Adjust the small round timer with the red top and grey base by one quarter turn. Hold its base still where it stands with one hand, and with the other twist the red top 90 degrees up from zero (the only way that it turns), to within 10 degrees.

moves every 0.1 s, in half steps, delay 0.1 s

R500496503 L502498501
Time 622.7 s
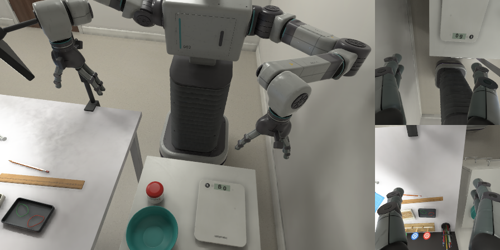C549 R415631404500600500599500487126t500425646i512574647m488574647e385573496 L566649357500600500401500513126t500575645i512426647m488426647e638604422

R502490504 L500490503
R502476504e508468499 L502476504e490510499
R502460504497500500500e514442502 L502458504497500500500e485508503
R503444505e519424503 L502444504e481494507
R504442508e520426498 L502440507e478486505
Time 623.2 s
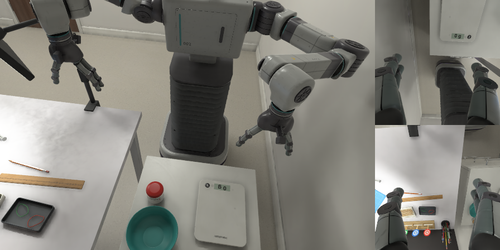C549 R415625404500600499599500487126t500425646i512574647m488574647e386568498 L566643357500600499401500513126t500575645i512426647m488426647e637605422

R500446503e517434496 L500448503e476482504
R500458500e514442493 L500460500e478480505
R501458498e512442495 L501460498e479478506
R502456501e512442495 L502458501e481476507
R500456503e512444495 L503456503e478476508
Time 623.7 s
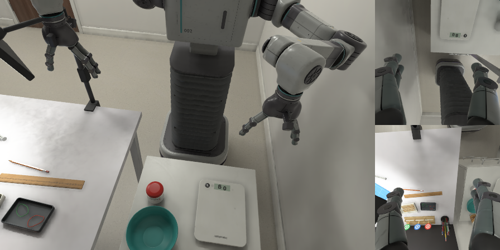C549 R416614404500600499599500487126t500425646i512574647m488574647e390551499 L566632358500600499401500513126t500575645i512426647m488426647e632599424

R500458503e512446492 L500458503e476478506
R502456501e513446490 L500458500e474480507
R503464500e512450489 L500466500e472486505
R501474498500500500500e510456488 L503476500e472494508
R500490500e506476487 L502492501503500500500e475510502
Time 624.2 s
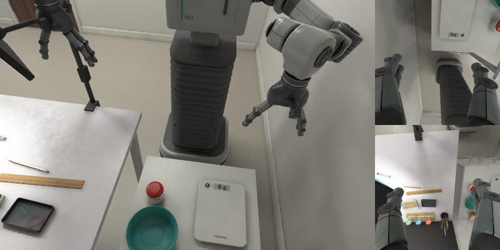C549 R416602404500600499599500487126t500425646i512574647m488574647e392537499 L566621357500600499401500513126t500575645i512426647m488426647e627594426

R502498501502500501500e503496490 Le483514499
Re502506491
hold
hold
R507492514497506495500t500502500i500498500m500498500 L496498505497500500500t500498500i500502500m500502500
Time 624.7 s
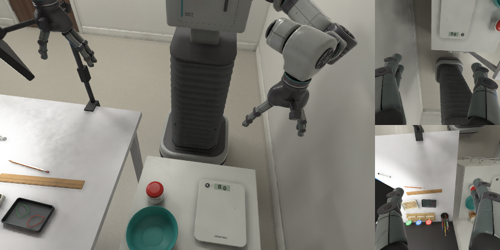C549 R415603403500600500599500487126t500425646i512574647m488574647e393535497 L566621357500600501401500513126t500575645i512426647m488426647e624596427

R514492524496510489500t500505502i500497501m500497501 L490504502497502500500t500495502i500504502m500504502e497490497
R520492532496516483500t500502500i500498500m500498500 L480510502497504500500t500498500i500502500m500502500e497482495
R525490536495520481500t500504501i500497501m500497501 L476510498497504500500t500496500i500504500m500504500e495476493
R529492540494522476500t500512503i500490503m500490503 L473516498499504502500i500503499m500503499e492480494
R534492541495524472500t500502499i500497499m500497499 L470514498499506502500t500497499i500503499m500503499e489482494
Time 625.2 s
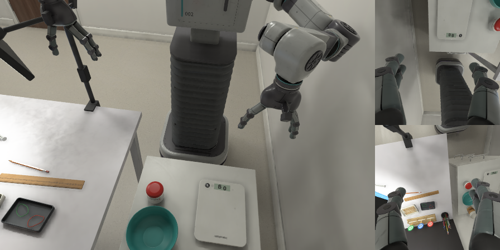C549 R420601410512599496596487475123t500430647i512570647m488570647e389539505 L561624357500600499401500515122t500570646i512431647m488431647e624593426

R536494538497524469500t500501498 L469516500496506502500t500497499i500504499m500504499e485492493
R537496534500524469500i500501498m500501498 L469518500496506502500t500497500i500504500m500504500e481502492
R538498529500522469500t500501499i500498499m500498499 L470520498496506502500t500496500i500505500m500505500
R541502526503520469500t500503501i500497501m500497501 L470518498499506502500i500505500m500505500
R542504522504518467500t500514503i500489502m500489502 L470516498499506502500t500497500
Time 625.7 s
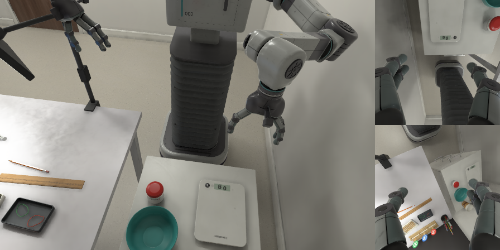C549 R430601418537592489582462456114t500434646i512565647m488565647e382553517 L553629356499600497402500521111t500565646i512437647m488437647e621591425

R544506519504518467500t500504500i500496500m500496500 L470518498496506502500t500497500i500505500m500505500
R543506515504520467500 L470518498496506502500t500497500
R545508514507520467500t500497498i500499499m500499499 L469518500496506502500t500497500i500505500m500505500
R546510510508520468500t500500499i500498499m500498499 L470518498497506500500t500497500
R550510508510522472500t500503499i500497499m500497499 L470518498497506500500t500497500i500505500m500505500
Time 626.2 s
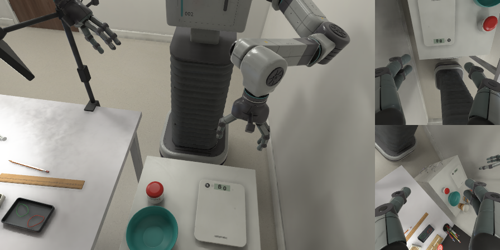C549 R441603422560578485558444441103t500439646i512559647m488559647e378568522 L544635355498600494403499526100t500560646i512444646m488444646e616594423

R553510505512526476500t500505500i500497500m500497500 L470518498496506502500t500496500
R556512505515528476500t500507501i500495501m500495501 L470518498496506502500t500496500i500505500m500505500
R557516506515526476500t500501500i500498500m500498500 L472518500496506502500t500496500
R557520506515526476500t500502500i500496500m500496500 L470518498496506502500t500496500i500505500m500505500
R556526508515524476500t500502499 L470518498496506502500t500496500
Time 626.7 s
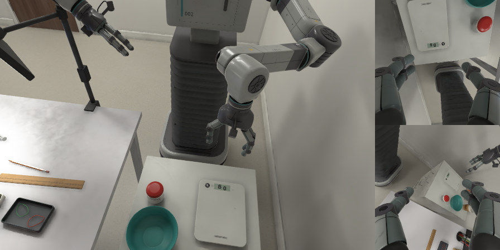C549 R456607422572566478529442424092t500444646i512554647m488554647e378578524 L536640354497600492405499531088t500555646i512449646m488449646e610596422

R552532509515520473500 L470516498496508502500t500496500e475500495
R548540511514518470500t500501500 L469518500497508500500t500496500
R541544510511516468500t500509501i500492500m500492500 L470518498497506500500t500496500
R535550511508516468500t500501500i500499500m500499500e506544521 L470518498496506502500t500495500i500505500m500505500
R528552510507516467500t500509500i500493500m500493500 L473518498496508502500t500499500i500501500m500501500
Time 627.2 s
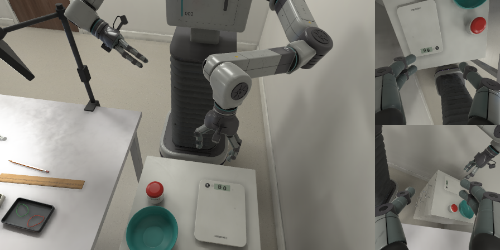C549 R468617424583548472501449414081t500450646i512548647m488548647e379587527 L527646353496599490407500537080t500549646i512452646m488452646e603597422

R525558510505516465500t500497500i500503500m500503500 L472518500496508502500t500497500i500503500m500503500
R522560505504516467500t500497500 L472518500496508502500t500501500i500498500m500498500
R518570497506520468500 L470518498496508502500
R514578483507522472500 L469518500496508502500
R512582463508522481500 L470518498496508502500
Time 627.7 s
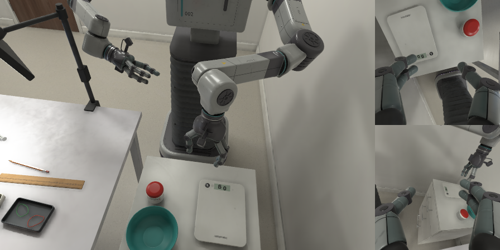C549 R473634424588524460472459413084t500449646i512550647m488550647e383603534 L519651352494599487410500544077t500548646i512454646m488454646e597600421

R508580444513520490500 L470518498496508502500
R502574429520522498500 L471518497496508502500
R496568424524524502500 L467518499496508502500
R490560424526526500500 L469518500496508502500
R489552426524528499500 L469518500494508501500e470500501
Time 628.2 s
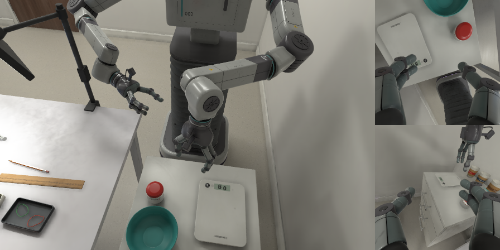C549 R474655406581526448453475415085t500448646i512550647m488550647e388618525 L510657351491598484414501550078t500548646i512453646m488453646e590602422

R493544424521530497500 L472518500494508501500
R497538425517530496500 L472516500496508502500
R504538423514530496500 L472518500496510502500
R509540424509530495500 L470518498496510502500
R512542426507532495500 L470518498496508502500
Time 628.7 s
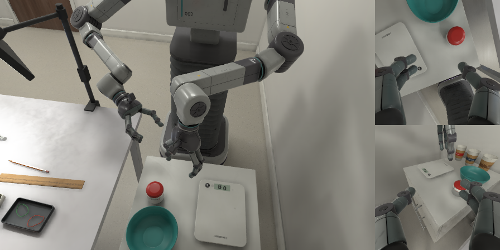C549 R473667386568533434433490426085t500448646i512550647m488550647e393626512 L502662350490598481418502557078t500548646i512453646m488453646e583603422

R510542428504534495500 L469516500496508502500
R507540435504538495500 L469516500494510501500
R503536443502540494500 L470516498494508501500
R503532453501542496500 L472518500493508502500
R499526463499542494500 L472516500495508503500
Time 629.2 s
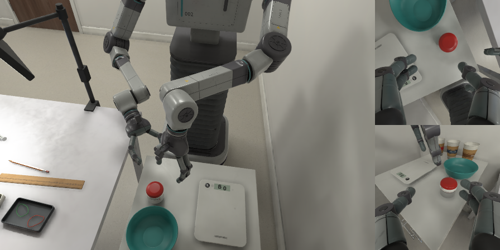C549 R476678368547532418414497449085t500448646i512550647m488550647e422652510 L493668349487597479422504563078t500548646i512453646m488453646e575604424

R499522476499538494500 L474516500496508502500
R497516485501530496500 L480510499497506500500
R496512492501524498500 L483508502497504500500
R497506497500516500500 L490504502497504500500
R499502502500510500500 L497500503499502502500
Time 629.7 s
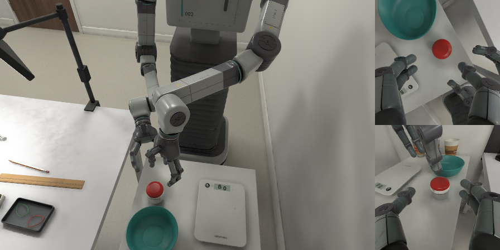C549 R476683362526531408404500473085t500448646i512550647m488550647e456662512 L487672348485596477426505567078t500548646i512453646m488453646e567605426

R497498500 L502498501
hold
hold
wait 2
R502496504 L505494504
R502494504 L506492505
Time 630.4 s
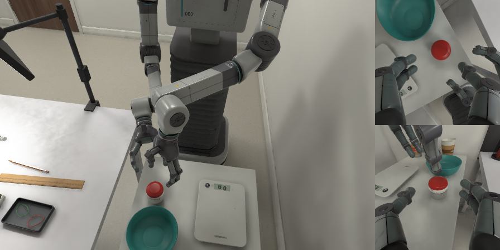C549 R476683362523531408403500476085t500448646i512550647m488550647e461662512 L486672348485596477427505568078t500548646i512453646m488453646e567605427

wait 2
R502496501
hold
L500496503
R502494501
Re495506496 Le499498494
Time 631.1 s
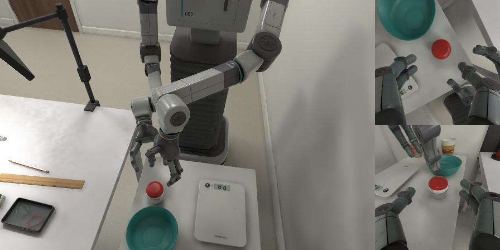C549 R476682362523531408403500476085t500448646i512550647m488550647e462662512 L487672348485596477427505568078t500548646i512453646m488453646e568605426

Re495514496 L503494503e505504491
Re498520496 Le506512489
R502494501e501522496 L502492501e507514488
Re501526496 Le509518486
Re499532494 Le510522485
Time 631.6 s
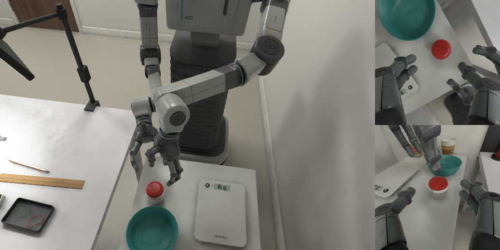C549 R476682362523531408403500476085t500448646i512550647m488550647e461666512 L487671348485596476427505568078t500548646i512453646m488453646e570607424

R502494501e501536493 Le510526482
Re501540493 Le512528479
Re501544490 L502494501e511530478
Re501546490 L502492501e512532476
R502492501e500548487 Le511534478
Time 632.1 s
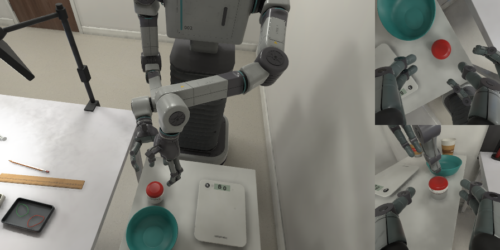C549 R476682362523531408403500476085t500448646i512550647m488550647e461676511 L487671348485596476427505568078t500548646i512453646m488453646e574614419

Re502548486 Le509536476
Re500550484 Le508536475
Re501550483 Le508536475
Re500550482 L500494503e505536475
Re501550480 Le505538475
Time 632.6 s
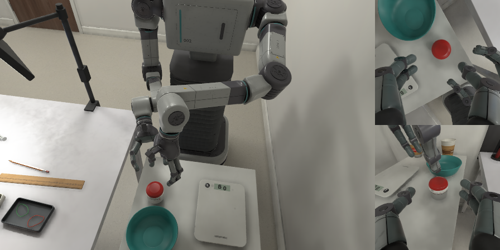C549 R476682362523531408403500476085t500448646i512550647m488550647e462688509 L487671348484596476427505568078t500548646i512453646m488453646e578624412

Re499550479 Le502536476
Re499550476 Le502538476
Re500552474 Le500538474
Re500554472 Le498538475
Re500554469 L502498501e498540475
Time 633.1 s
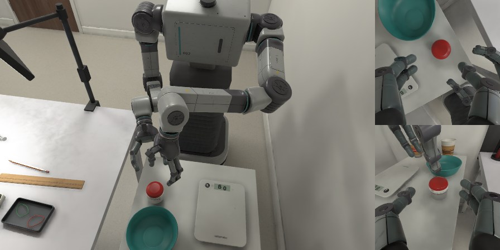C549 R476682362523531408403500476085t500448646i512550647m488550647e462702504 L487671348484596476427505568078t500548646i512453646m488453646e580634406

Re500554469 Le498538475
R502496501e500554466 Le496538473
R502498501e500552466 L502498504e495536475
R502498501e500542469 Le494530479
Re499530476 Le494520485
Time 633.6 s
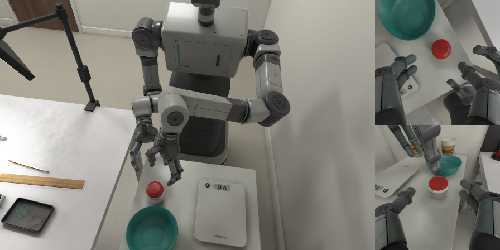C549 R476682362523531408403500476085t500448646i512550647m488550647e462716497 L487671348485596476427505568078t500548646i512453646m488453646e580644399

R500498503e500524482 L500496503e493516489
Re500518484 Le494516492
hold
Re499508492
hold
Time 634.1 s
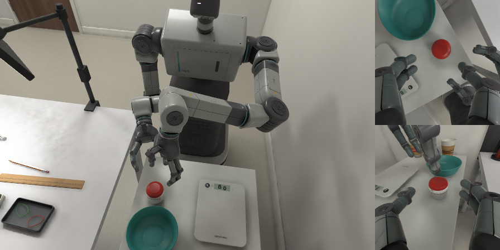C549 R476682362523530408403500476085t500448646i512550647m488550647e463722493 L487671348485596476427505568078t500548646i512453646m488453646e580648396

hold
hold
hold
hold
R502512491 L495510496505500497500
R504526480 L488520493511500493500
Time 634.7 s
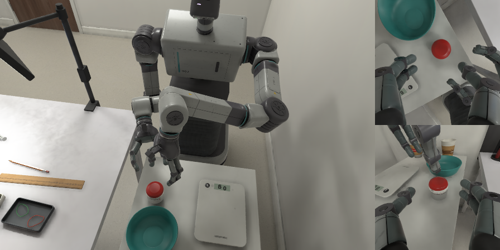C549 R476682362523530408403500476085t500448646i512550647m488550647e463722492 L487671348485596476427505568078t500548646i512453646m488453646e580648396

R507542467 L482534487517500488500
R510552456 L479546485521500484500
R510556451 L476560482524500484500
R510552451t500504500i500498500m500498500 L476566485521500487500
R509542461t500505500i500496500m500496500 L485558493513500490500
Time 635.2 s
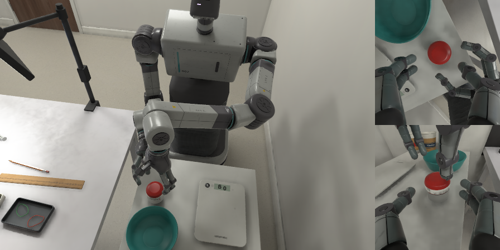C549 R477692354523531408403500476085t500448646i512550647m488550647e464722490 L483680345494599490427502568078t500548646i512453646m488453646e565646398

R510530472500500500500t500507500i500493500m500493500 L494542498507500495500t500497500i500503500m500503500
R508518484t500510500i500489500m500489500 L500528500t500491500i500509500m500509500
R506510489i500488500m500488500 L502518501500500500500t500488500i500512500m500512500
R502504494t500506500i500488500m500488500 Li500512500m500512500
Rt500506500i500495500m500495500 Lt500500499i500501500m500501500
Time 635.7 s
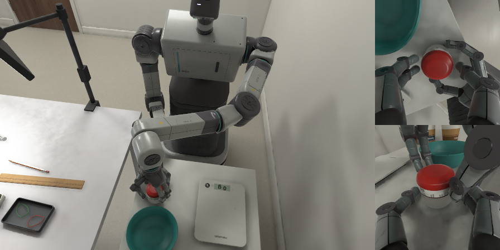C549 R479701345523531408403500476064t500459646i512540647m488540647e465722487 L480693343500600500427500568064t500541646i512460646m488460646e556648402

Rt500499500i500499500m500495500 Lt500495499i500503500m500504500
Rt500503499i500497499m500497499 Lt500488498i500507499m500508499
Rt500509498i500492498m500492498 Lt500483497i500513498m500513498
Rt500517497i500487498m500488498 L503498503
Rt500518497i500487498m500487498 Lt500483497i500514498m500515498
Rt500518497i500486498m500486498
L503498503500508500500
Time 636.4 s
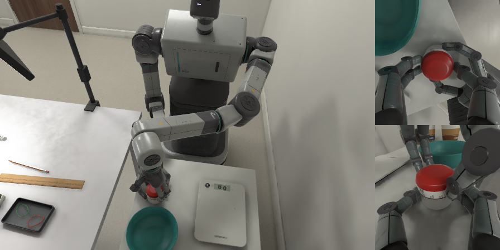C549 R479701345523530408403500476056t500462645i512535646m488535646e465722487 L480693343500600500427500568054t500536645i512466646m488465647e556648402

L503498503500522500500
L503498503500540500500
L503498503500556500500e494488501
L502498501500570500500
L502498501500578500500
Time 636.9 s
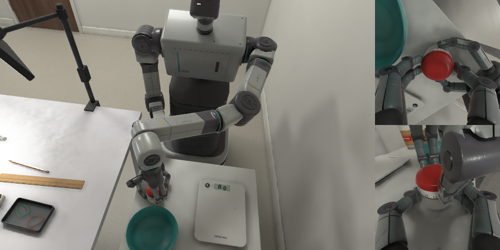C549 R479701345523530408403500476056t500462645i512535647m488535646e465721487 L480693343500600500453500588054t500537645i512466647m488465647e556647402

L503498503500584500500
L503498503500584500500
L502498501500586500500e499492502
L502498501500586500500
L503498503500580500500
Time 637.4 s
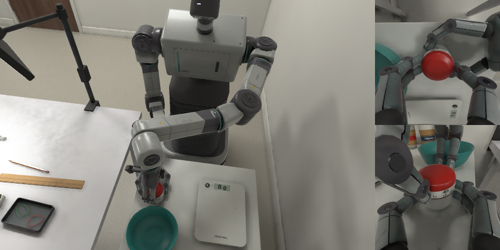C549 R479701345523530408403500476056t500462645i512535647m488535646e465721487 L480693343500600500526500597054t500537645i512466647m488466647e557645401

L503498503500568500500
L502498501500552500500
L502498501500536500500
L502498501500522500500
L502498501500510500500
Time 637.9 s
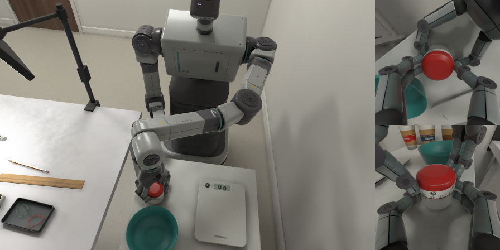C549 R479701345523530408403500476056t500462645i512535647m488535646e466722486 L480693343501600500569500572054t500537645i512466647m488466647e557644401

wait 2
Rt500513498i500489498m500490499 Lt500486497i500509498m500510498
Rt500504500i500496500m500497500 Lt500495500i500503500m500503500
Rt500499500i500501500m500501500 Lt500501500i500499500m500499500
Rt500499500i500501500m500501500 L503498503t500501500i500499500
Rt500498500i500502500m500502500 Lt500501500i500498500m500498500
Rt500498500i500502500m500503500 Lt500502500i500497500m500497500
Rt500495500i500507500m500508500 Lt500505500i500493500m500493500
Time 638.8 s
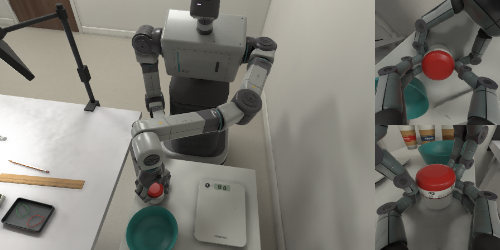C549 R479701345523530408403500476060t500459646i512537647m488536646e466722487 L480693343501600500571500571058t500540646i512464647m488464647e557644401

Rt500491500i500513500m500515500 Lt500510500i500488500m500490500
Rt500493500i500514499m500516500 Lt500507500i500487500m500492500
Ri500507500m500515500 Lt500503500i500494500
Ri500501500m500511499 Li500499500
Ri500498500 Li500502500
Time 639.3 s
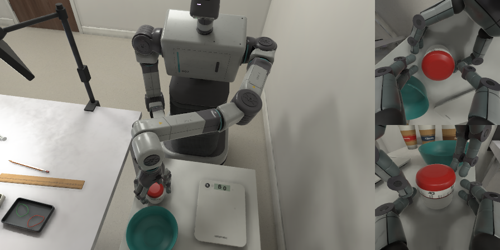C549 R479701345523530408403500476082t500451646i512550647m488550647e465722487 L480693343501600500571500571077t500548646i512452647m488454647e557644401

R499498504 L502494501
R497488516m500502500 L502480504
R494474529m500501500 L502462504e496478502
R491458542m500496501 L505442507e497468500
R489448551m500494501 L506428508
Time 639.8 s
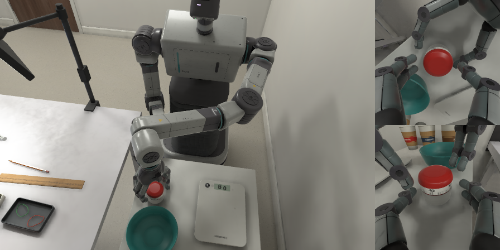C549 R478699349523531408403500476083t500451646i512548647m488555646e465722488 L480688343501600500571500571076t500548646i512454647m488454647e557642401

R489440561m500494500e483502520 L509418510
R488438565m500496500 L513416516
R487444559 L516424518
R490452549 L516436518
R493464536 L513454516e508476499
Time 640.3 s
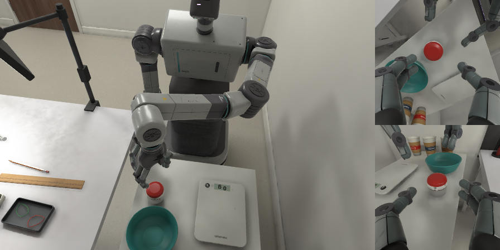C549 R475685364523531408403500476081t500451646i512548647m488548647e462722495 L482669347501600500571500571076t500547646i512454647m488454647e560634400

R495474525 L509468510e509476502
R497486513 L508482506
R501494506
hold
hold
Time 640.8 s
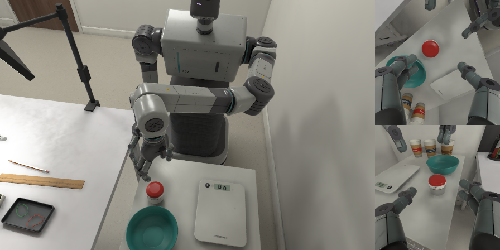C549 R473680368523531408403500476080t500451646i512548647m488548647e461722496 L484663348501600500571500571076t500547646i512454647m488454647e562629399

hold
hold
hold
hold
hold
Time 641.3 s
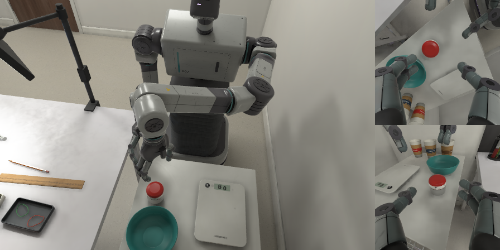C549 R473680368523531408403500476080t500451646i512548647m488548647e461722496 L484663348501600500571500571076t500547646i512454647m488454647e562629399

hold
hold
